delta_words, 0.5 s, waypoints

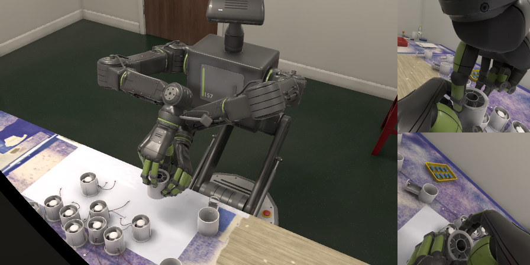R -94 779 845, -7 100 -3, -48 -6 -87, 51, tips 15 14 125, 25 80 126, 6 80 126, -10 42 56, -22 42 51. L -92 821 847, -61 57 -55, -58 17 80, 51, tips 24 -12 124, 21 -80 126, 5 -77 126, -13 -68 120, -28 -68 109. Camera 941, 1 60 80, 100 -2 0

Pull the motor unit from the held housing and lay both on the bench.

R up 17 tipaway 0 close 14t506550481i496472493m500473491r500499501l501499501 L right 1 down 13 near 1 tipaway 1 tipright 1 close 14t497445479i500533491m500521494r500503499l500500500
